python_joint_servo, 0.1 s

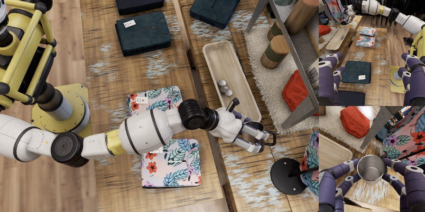R joints 106 9 -89 38 -107 51 -108, 1222 -152 195, 81 13 -58, 52 -63 58, 76, tips 30 -54 233, 29 47 233, -29 48 234, -29 -52 234. L joints 26 95 34 117 -37 84 -101, 410 427 405, 38 -69 -61, -87 -49 1, 202, tips 29 117 235, 29 -117 234, -29 -117 234, -29 117 234. Torso joints 332. Camera 922 -528 1287, -10 35 -93, 98 21 -2
right.servo_j([1.844, 0.149, -1.555, 0.665, -1.870, 0.883, -1.890])
right.gripper.move(0.076)
right.move_thumb(0.030, -0.054, 0.233)
right.move_index(0.029, 0.047, 0.233)
right.move_middle(-0.029, 0.048, 0.234)
right.move_ring(-0.029, -0.052, 0.234)
left.servo_j([0.454, 1.659, 0.602, 2.040, -0.646, 1.471, -1.763])
left.gripper.move(0.202)
left.move_thumb(0.029, 0.117, 0.235)
left.move_index(0.029, -0.117, 0.234)
left.move_middle(-0.029, -0.117, 0.234)
left.move_ring(-0.029, 0.117, 0.234)
torso.move(0.332)

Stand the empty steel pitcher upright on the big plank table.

right.servo_j([1.840, 0.144, -1.538, 0.622, -1.855, 0.915, -1.770])
right.gripper.move(0.061)
right.move_thumb(0.029, -0.039, 0.230)
right.move_index(0.029, 0.020, 0.226)
right.move_middle(-0.029, 0.020, 0.226)
right.move_ring(-0.029, -0.018, 0.225)
